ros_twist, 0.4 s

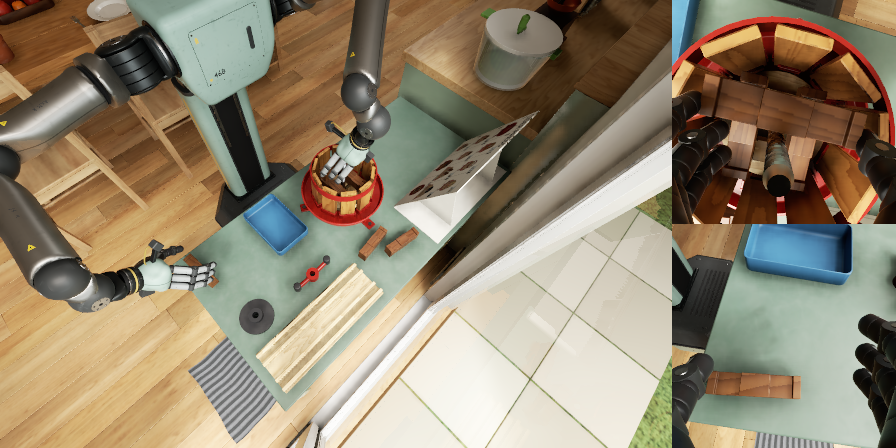R 428 -425 132, -5 72 -69, 97 19 13, 108, tips 0 -64 145, 23 62 146, 0 62 147, -23 62 146. L 500 61 183, -35 -3 -94, -17 98 4, 94, tips 0 62 145, 23 -64 146, 0 -50 147, -23 -49 147. Base. Camera 883 -360 912, -31 33 -89, 70 71 2

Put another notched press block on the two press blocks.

right_twist: {linear: {x: 0.000, y: 0.000, z: 0.000}, angular: {x: 0.00, y: 0.00, z: 0.00}}
right_gripper: {position: 0.108}
right_thumb: {thumb_x: 0.000, thumb_y: 0.000, thumb_z: 0.000}
right_index: {index_x: 0.000, index_y: 0.000, index_z: 0.000}
right_middle: {middle_x: 0.000, middle_y: 0.000, middle_z: 0.000}
right_ring: {ring_x: 0.000, ring_y: 0.000, ring_z: 0.000}
left_twist: {linear: {x: -0.005, y: -0.003, z: -0.047}, angular: {x: 0.00, y: 0.00, z: 0.00}}
left_gripper: {position: 0.080}
left_thumb: {thumb_x: 0.000, thumb_y: 0.002, thumb_z: -0.001}
left_index: {index_x: 0.000, index_y: 0.003, index_z: -0.001}
left_middle: {middle_x: 0.000, middle_y: 0.000, middle_z: 0.000}
left_ring: {ring_x: 0.000, ring_y: 0.000, ring_z: 0.000}
cmd_vel: {linear: {x: 0.000, y: 0.000}, angular: {z: 0.000}}
